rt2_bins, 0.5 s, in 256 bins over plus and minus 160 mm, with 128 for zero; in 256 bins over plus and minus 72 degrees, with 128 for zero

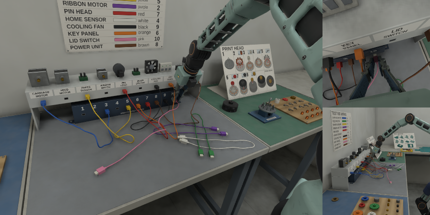R 663 -346 860, 42 -9 -90, -22 -98 0, 15. Base. Camera 86 258 1263, 66 -58 -49, -63 -77 6

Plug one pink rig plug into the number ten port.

0 136 127 125 128 128 128 255 128 128 128
